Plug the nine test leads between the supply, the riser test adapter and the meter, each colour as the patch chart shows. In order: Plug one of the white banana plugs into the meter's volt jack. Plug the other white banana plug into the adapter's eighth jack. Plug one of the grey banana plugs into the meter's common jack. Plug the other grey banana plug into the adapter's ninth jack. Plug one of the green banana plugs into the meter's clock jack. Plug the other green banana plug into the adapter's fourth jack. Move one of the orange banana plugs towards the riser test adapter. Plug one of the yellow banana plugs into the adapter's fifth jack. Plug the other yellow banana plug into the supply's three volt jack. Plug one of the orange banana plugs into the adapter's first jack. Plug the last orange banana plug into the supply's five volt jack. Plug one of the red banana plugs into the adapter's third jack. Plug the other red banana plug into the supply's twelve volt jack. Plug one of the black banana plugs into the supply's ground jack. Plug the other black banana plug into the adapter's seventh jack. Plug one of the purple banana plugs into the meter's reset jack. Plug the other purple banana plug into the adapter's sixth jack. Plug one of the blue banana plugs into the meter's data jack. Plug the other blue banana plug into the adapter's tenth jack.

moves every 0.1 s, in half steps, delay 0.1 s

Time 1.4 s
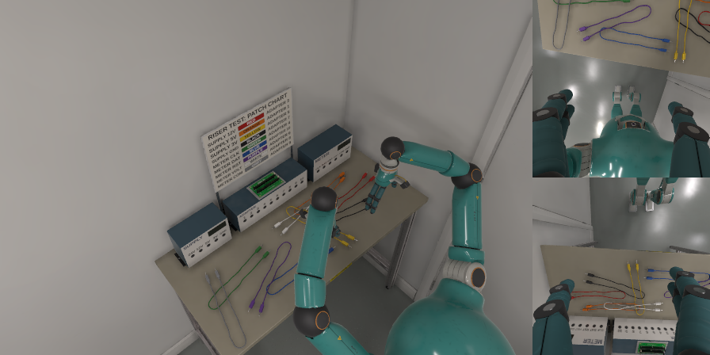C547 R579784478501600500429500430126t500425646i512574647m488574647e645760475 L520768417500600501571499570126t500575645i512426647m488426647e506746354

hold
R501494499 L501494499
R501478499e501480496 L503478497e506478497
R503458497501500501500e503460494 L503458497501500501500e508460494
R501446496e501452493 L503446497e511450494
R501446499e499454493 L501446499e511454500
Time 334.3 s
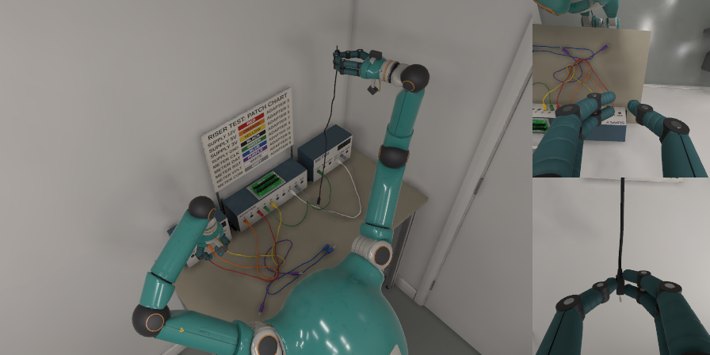C547 R539662512426509567433500426006t500487644i512510646m488509646e581732478 L436767417496600506421500439016t500517645i512484646m488483647e406741355

hold
hold
hold
hold
hold
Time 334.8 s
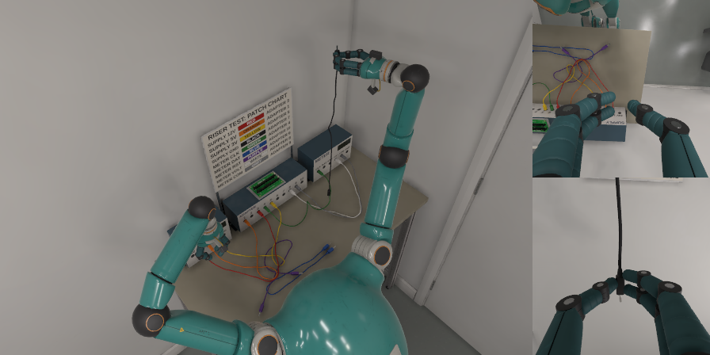C547 R539662512426509567433500426006t500487644i512510646m488509646e581732478 L436767417496600506421500439016t500517645i512484646m488483647e406741355

hold
hold
hold
hold
hold
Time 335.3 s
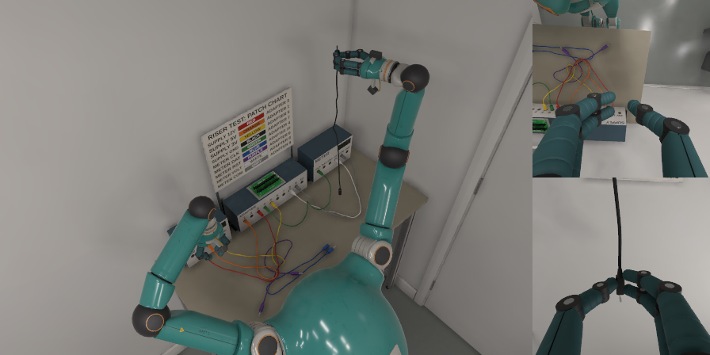C547 R539662512426509567433500426006t500487644i512510646m488509646e581732478 L436767417496600506421500439016t500517645i512484646m488483647e406741355

hold
hold
hold
hold
hold
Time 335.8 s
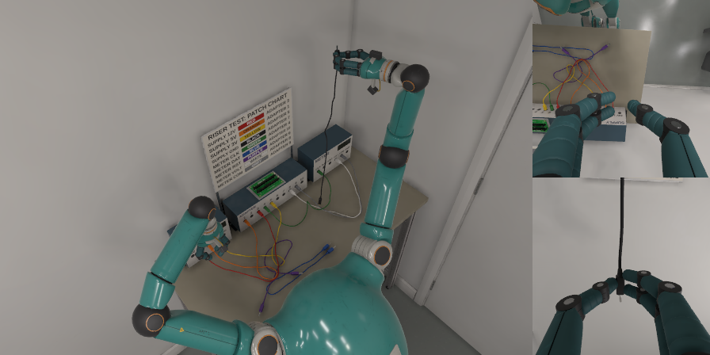C547 R539662512426509567433500426006t500487644i512510646m488509646e581732478 L436767417496600506421500439016t500517645i512484646m488483647e406741355

hold
hold
hold
hold
hold
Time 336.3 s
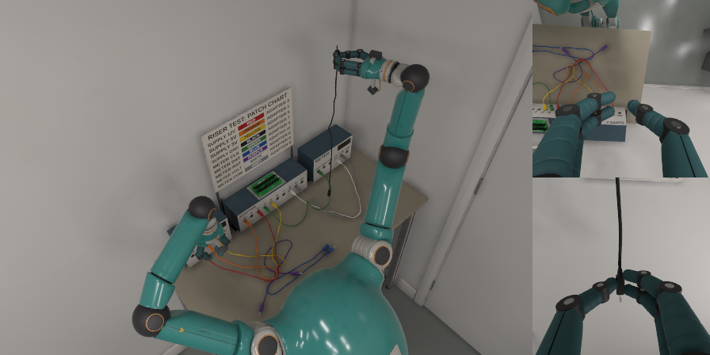C547 R539662512426509567433500426006t500487644i512510646m488509646e581732478 L436767417496600506421500439016t500517645i512484646m488483647e406741355

hold
hold
hold
hold
hold
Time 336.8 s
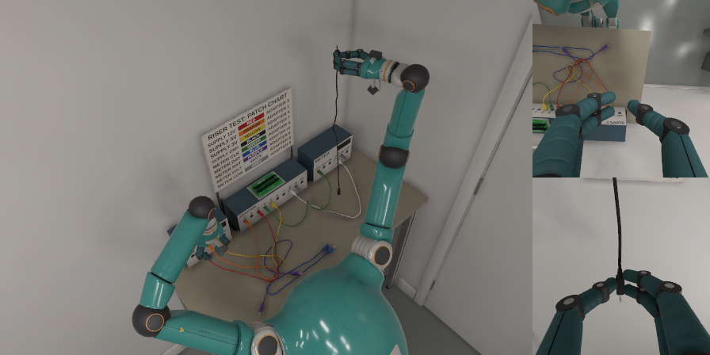C547 R539662512426509567433500426006t500487644i512510646m488509646e581732478 L436767417496600506421500439016t500517645i512484646m488483647e406741355

hold
hold
hold
hold
hold
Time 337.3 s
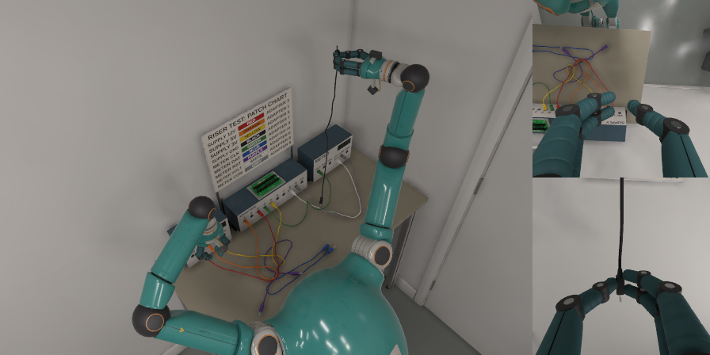C547 R539662512426509567433500426006t500487644i512510646m488509646e581732478 L436767417496600506421500439016t500517645i512484646m488483647e406741355

hold
hold
hold
hold
hold
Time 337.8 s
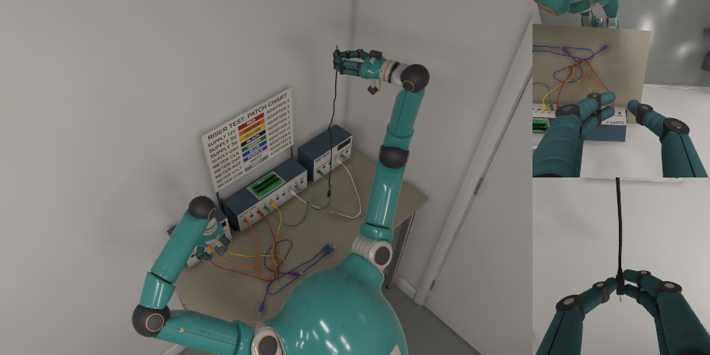C547 R539662512426509567433500426006t500487644i512510646m488509646e581732478 L436767417496600506421500439016t500517645i512484646m488483647e406741355

hold
hold
hold
hold
hold
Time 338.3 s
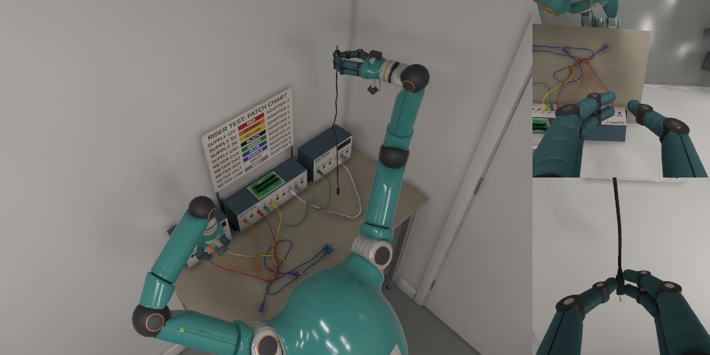C547 R539662512426509567433500426006t500487644i512510646m488509646e581732478 L436767417496600506421500439016t500517645i512484646m488483647e406741355

hold
hold
hold
hold
hold
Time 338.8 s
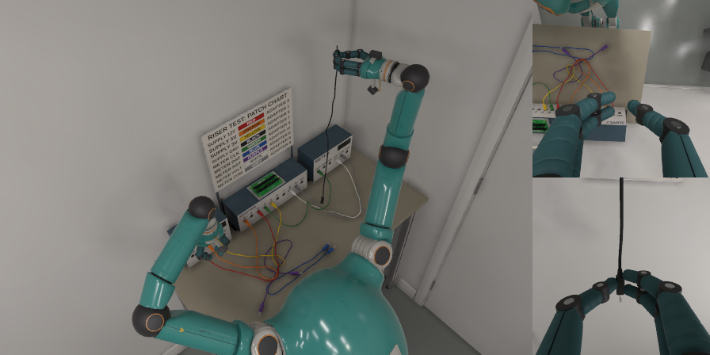C547 R539662512426509567433500426006t500487644i512510646m488509646e581732478 L436767417496600506421500439016t500517645i512484646m488483647e406741355

hold
hold
hold
hold
hold
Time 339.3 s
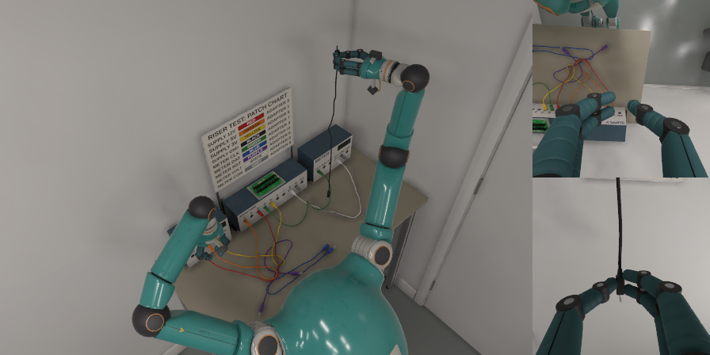C547 R539662512426509567433500426006t500487644i512510646m488509646e581732478 L436767417496600506421500439016t500517645i512484646m488483647e406741355

hold
hold
hold
hold
hold
